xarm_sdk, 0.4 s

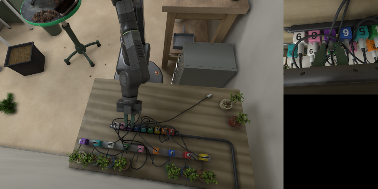R 646 100 61, 71 -1 -71, 2 100 0, 19. Base. Camera 784 221 740, -40 -11 -91, -11 99 -7
arm.set_servo_cartesian([646.1, 99.7, 60.7, 179.7, 45.0, 178.8])
arm.set_gripper_position(151)
base.move(0.0, 0.0, 0.0)

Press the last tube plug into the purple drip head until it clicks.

arm.set_servo_cartesian([617.6, 101.8, 89.7, 179.5, 44.7, 178.4])
base.move(-0.1, 0.0, 0.0)
